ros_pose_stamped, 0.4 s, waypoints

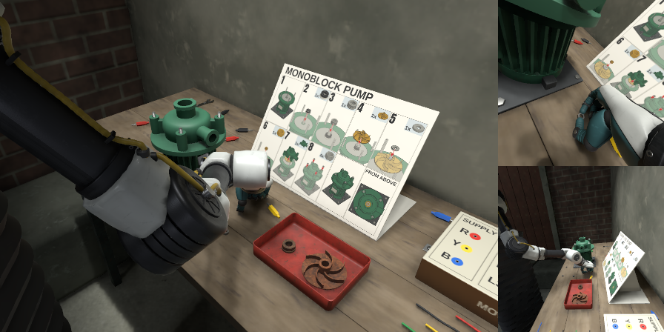R 376 -501 -3, 7 16 -99, 93 -36 0, 2, tips 18 34 106, 18 57 108, 6 44 67, -10 40 59, -21 40 54. Base. Camera -315 -439 592, 82 -9 -57, -12 -99 -1
pose: {position: {x: 0.3762, y: -0.5011, z: -0.0034}, orientation: {x: -0.821, y: -0.564, z: -0.072, w: 0.047}}
gripper: {position: 0.0019}
thumb: {thumb_x: 0.0180, thumb_y: 0.0336, thumb_z: 0.1063}
index: {index_x: 0.0184, index_y: 0.0574, index_z: 0.1081}
middle: {middle_x: 0.0065, middle_y: 0.0436, middle_z: 0.0671}
ring: {ring_x: -0.0097, ring_y: 0.0400, ring_z: 0.0592}
little: {little_x: -0.0212, little_y: 0.0400, little_z: 0.0540}
base: {forward: 0.0000, left: 0.0000, turn_left: 0.000}

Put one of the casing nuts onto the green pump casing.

pose: {position: {x: 0.3885, y: -0.5049, z: 0.0495}, orientation: {x: -0.787, y: -0.611, z: -0.070, w: 0.051}}
gripper: {position: 0.0003}
thumb: {thumb_x: 0.0181, thumb_y: 0.0395, thumb_z: 0.1038}
index: {index_x: 0.0195, index_y: 0.0508, index_z: 0.1046}
middle: {middle_x: 0.0065, middle_y: 0.0436, middle_z: 0.0641}
ring: {ring_x: -0.0097, ring_y: 0.0409, ring_z: 0.0579}
little: {little_x: -0.0212, little_y: 0.0410, little_z: 0.0520}
